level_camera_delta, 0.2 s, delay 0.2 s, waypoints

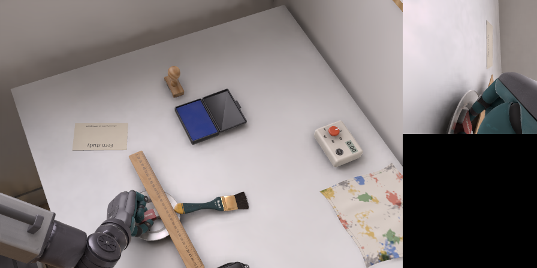R -80 1084 475, 63 73 26, -41 3 91, 0, tips 15 34 121, 16 66 122, 7 32 77, -8 29 69, -16 30 60. Camera 1103, 3 84 54, 100 -4 0

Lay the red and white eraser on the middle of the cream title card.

R502493497492500517499t501510497i502487497m500499495r500499496l500500498
